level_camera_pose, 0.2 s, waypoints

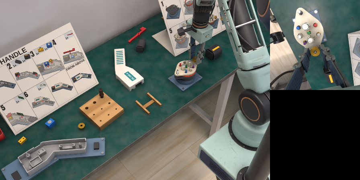R 221 1011 1038, 0 100 0, -56 0 83, 31. Base. Camera 1116, -3 76 65, 100 4 0
R555753509500600500444500583031 B500500500

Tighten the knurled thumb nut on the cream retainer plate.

R555753510500600500411500545031
